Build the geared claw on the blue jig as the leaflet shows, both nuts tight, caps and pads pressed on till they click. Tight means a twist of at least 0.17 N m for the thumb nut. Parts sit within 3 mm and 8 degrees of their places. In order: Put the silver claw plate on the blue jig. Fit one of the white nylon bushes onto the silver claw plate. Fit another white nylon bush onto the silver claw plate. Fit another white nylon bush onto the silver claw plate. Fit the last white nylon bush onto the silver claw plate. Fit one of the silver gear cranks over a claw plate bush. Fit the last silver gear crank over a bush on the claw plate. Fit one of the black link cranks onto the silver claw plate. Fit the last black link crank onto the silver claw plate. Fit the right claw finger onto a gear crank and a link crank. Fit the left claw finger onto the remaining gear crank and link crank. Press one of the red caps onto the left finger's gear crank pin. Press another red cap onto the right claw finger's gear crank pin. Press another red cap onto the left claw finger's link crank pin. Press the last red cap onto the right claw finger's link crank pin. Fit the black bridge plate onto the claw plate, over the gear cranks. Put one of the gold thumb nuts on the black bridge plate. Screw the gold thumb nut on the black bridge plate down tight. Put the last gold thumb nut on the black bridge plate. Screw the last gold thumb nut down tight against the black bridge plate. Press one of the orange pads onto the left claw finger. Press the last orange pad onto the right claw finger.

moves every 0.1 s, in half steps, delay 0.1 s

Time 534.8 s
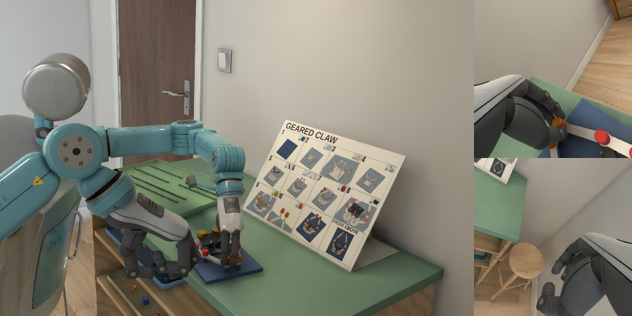C517 R476594395500600500599500511008t518530607i518563608m506543574e400587362 L500634484500600500478500598008t515466624i525443625m507443626e469590574

L500510500t501483494i498507497m499510495
Lt501480493i497508497m499511495
Lt501478491i497509496m499512494
L500508502502500502500t502477491
Li498510496
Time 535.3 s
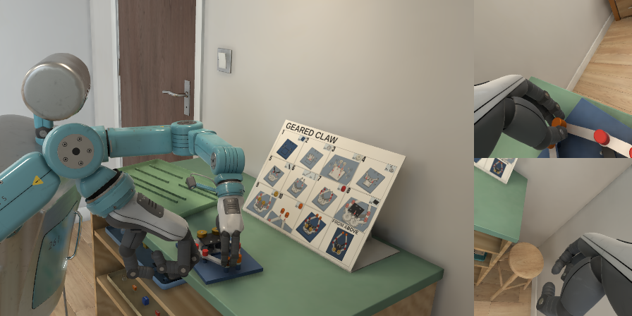C517 R476594395500600500599500511008t518530607i518563608m506543574e400587362 L500635484500600500478501598008t515466624i524443625m507443625e469591574

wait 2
L500506500
L500504500e500492498
L500502502
L500500502
hold
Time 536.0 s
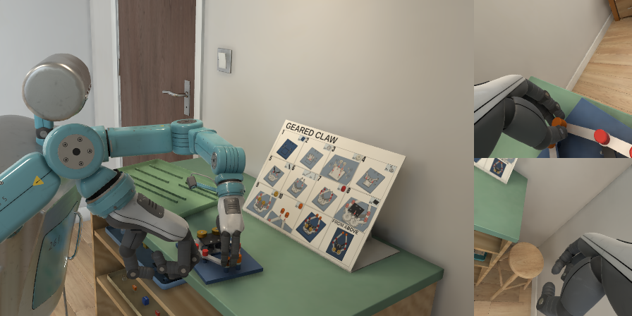C517 R476594395500600500599500511008t518530607i518563608m506543574e400587362 L500635484500600500478500598008t515466624i524443625m507443625e469590574

L500500500
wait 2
Lt501487496i499506498m499507497
Lt500499500i500501500m500501500
Lt500501500i500499500m500499500
L500500500t500501500i500498500m500498500
Lt500501500i500498500m500498500
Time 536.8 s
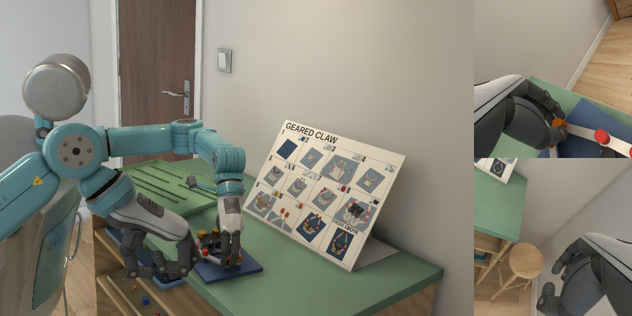C517 R476594395500600500599500511008t518530607i518563608m506543574e400587362 L500635484500600500478500598011t515468625i525442625m507442626e469590574

Lt500502500i500497500m500497500
Lt500506500i500493500m500492500
Li499494500m500492500
Lt500503500m500495500
Lm500499500
L500490500
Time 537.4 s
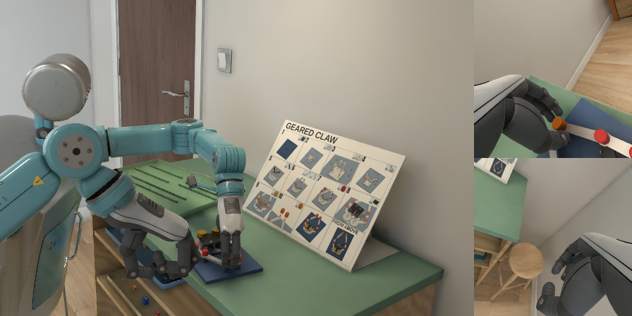C517 R476594395500600500599500511008t518530607i518563608m506543574e400587362 L500635484499600500478500598024t515473624i524435625m507433626e469590574

L500468500
L498442500
L489420502
L473408502
L450408505e485442513
